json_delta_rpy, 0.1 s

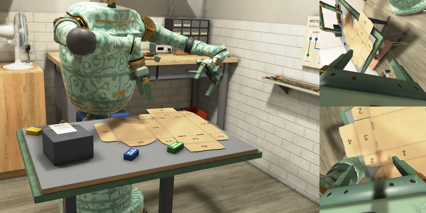R 362 -74 113, 20 20 -96, 83 -56 6, 110. L 452 237 119, 1 -75 -66, 17 65 -74, 110. Base. Camera 1217 -1135 453, -57 78 -27, 80 60 4

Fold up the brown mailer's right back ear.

{"left": {"position": {"x": 11.3, "y": -30.5, "z": -0.4}, "rotation": {"roll": 0.2, "pitch": -3.2, "yaw": -4.9}}}
